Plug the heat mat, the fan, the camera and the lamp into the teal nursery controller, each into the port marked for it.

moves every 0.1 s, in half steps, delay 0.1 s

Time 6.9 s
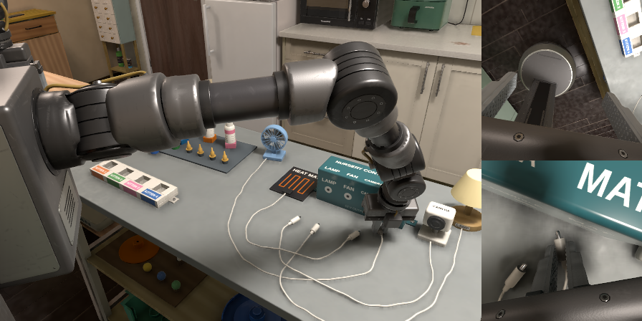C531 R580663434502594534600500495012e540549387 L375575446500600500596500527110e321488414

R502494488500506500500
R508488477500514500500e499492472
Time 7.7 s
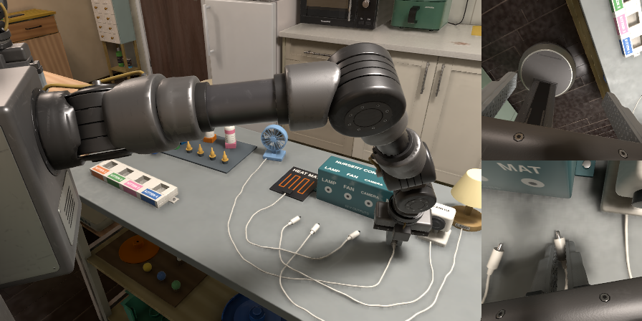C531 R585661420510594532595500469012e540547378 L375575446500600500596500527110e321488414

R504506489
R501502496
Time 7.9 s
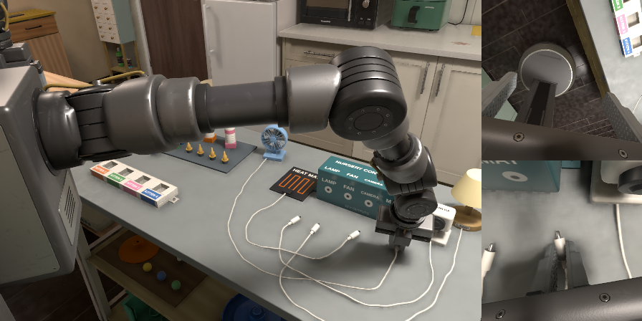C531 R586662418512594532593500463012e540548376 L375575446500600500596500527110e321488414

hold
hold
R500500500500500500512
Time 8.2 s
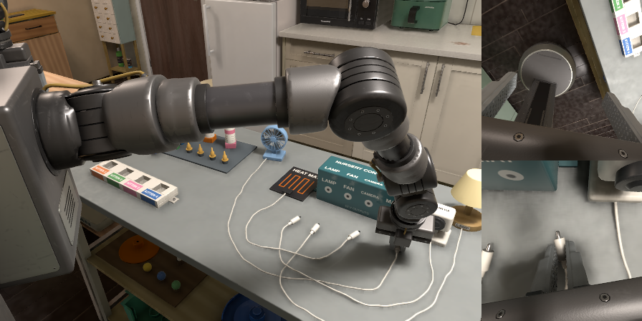C531 R586662418512594532593500463012e540548376 L375575446500600500596500527110e321488414

hold
hold
hold
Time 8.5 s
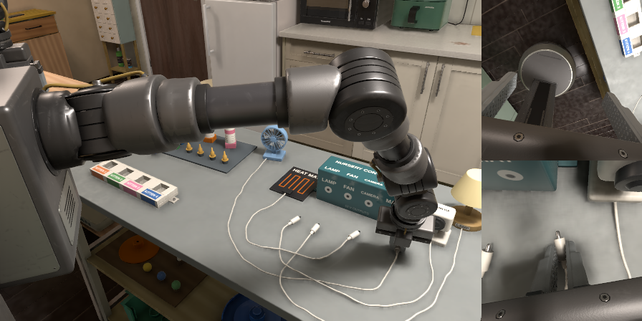C531 R586663418512594532593500463016e540548376 L375575446500600500596500527110e321488414

R498496499500502500500
R498486499497508503500
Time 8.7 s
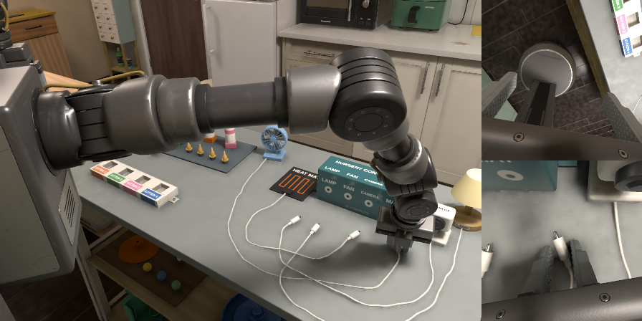C531 R586663418512594532593500463024e540548376 L375575446500600500596500527110e321488414

R499474497492514506500
R496460501488522509500
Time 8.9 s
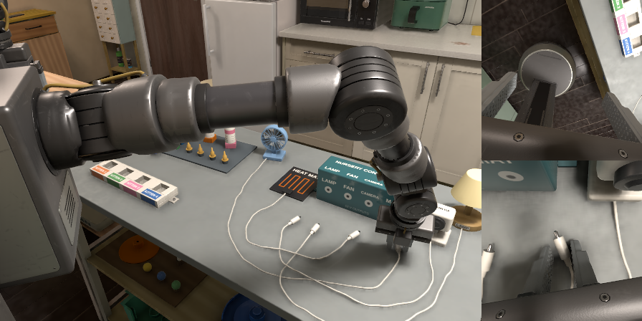C531 R586662418512594530592500461024e540547376 L375575446500600500596500527110e321488414

R486452504486528510500
R468458512485530512500
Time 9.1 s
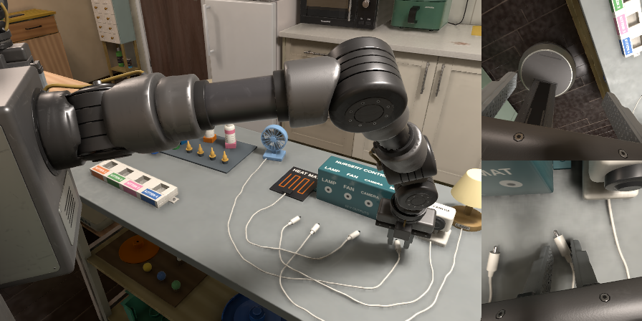C531 R585658418512596526589501454024e539544377 L375575446500600500596500527110e321488414

R453470519485530512500
R439484529485528512500
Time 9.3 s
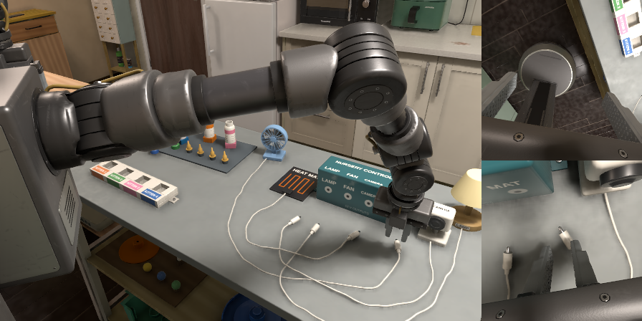C531 R583653419511597520583502445024e539540378 L375575446500600500596500527110e321488414

R430490535485528512500
R430494535485530512500
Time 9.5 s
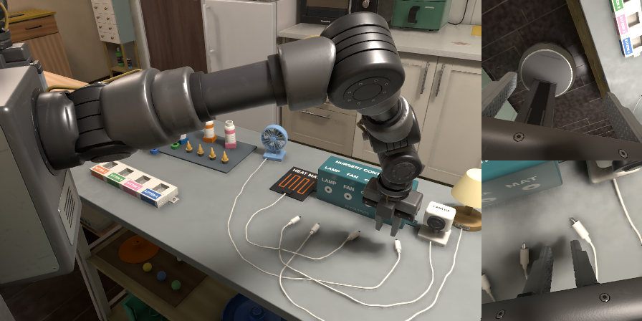C531 R577651421508599514577502436024e538537380 L375575446500600500596500527110e321488414

R437494528485530512500e502508524
R452496521486526510500
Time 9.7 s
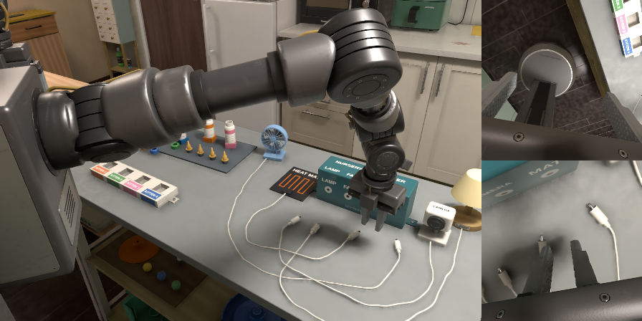C531 R569650425505600508570502428024e538537383 L375575446500600500596500527110e321488414

R467496514490520509500
R483498507494510506500
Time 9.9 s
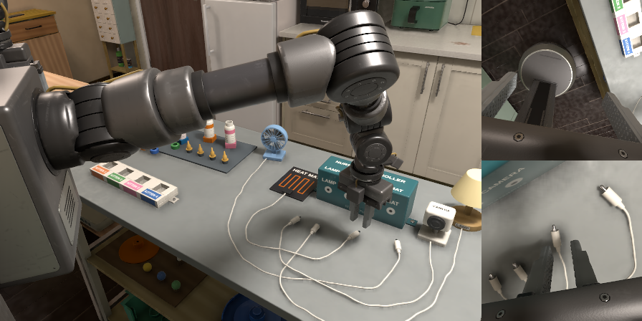C531 R564650428502600503562501422024e539538385 L375575446500600500596500527110e321488414

hold
R498500499500500500500
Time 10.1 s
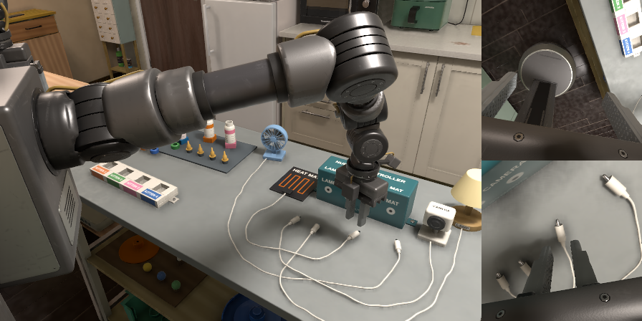C531 R562650428500600500559500419024e539539387 L375575446500600500596500527110e321488414

hold
hold
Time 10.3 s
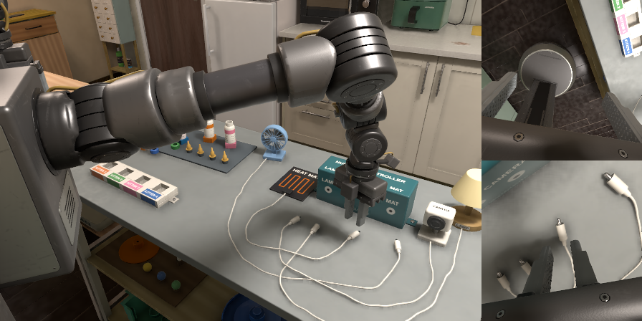C531 R562650428500600500559500419024e539539387 L375575446500600500596500527110e321488414

R500516500
R500534500
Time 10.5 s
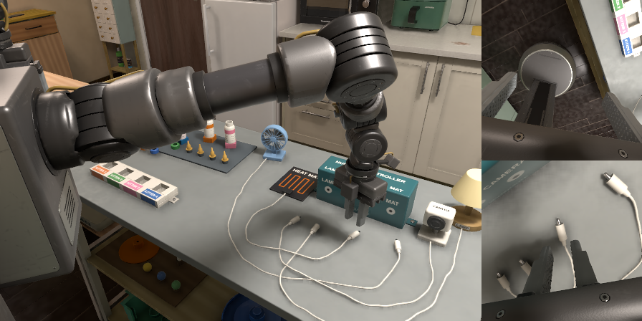C531 R562650428500600500559500419024e539539387 L375575446500600500596500527110e321488414

R499550502
R500552500
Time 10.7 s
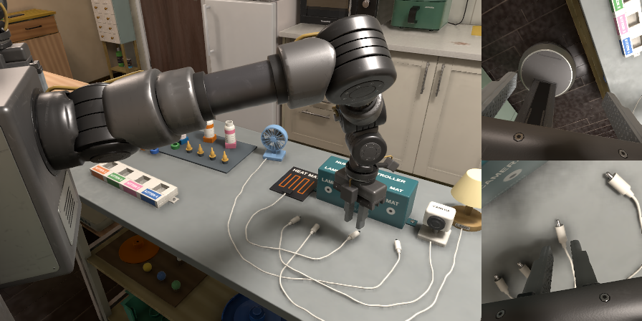C531 R562653428500600500559500419024e539541388 L375575446500600500596500527110e321488414

R500546500
R501532498
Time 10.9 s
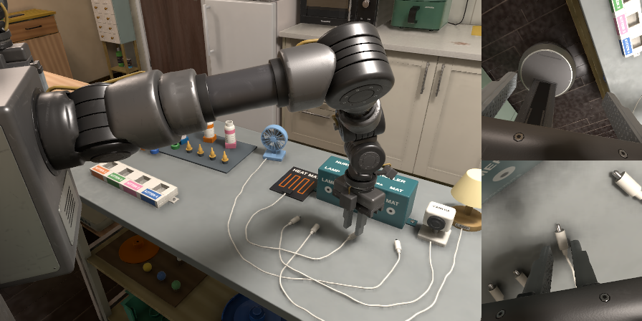C531 R562659429500600500559500419024e539544391 L375575446500600500596500527110e321488414

R500516500
hold
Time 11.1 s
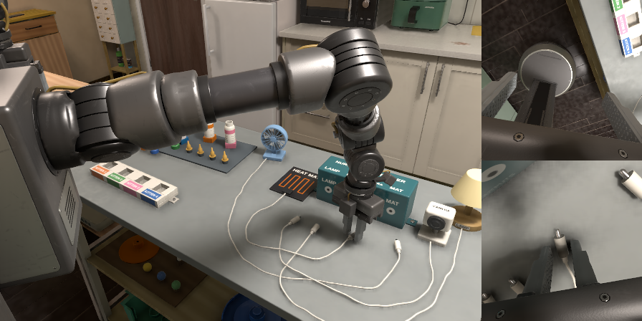C531 R562662428500600500559500419024e540546393 L375575446500600500596500527110e321488414

hold
R501498498500500500476
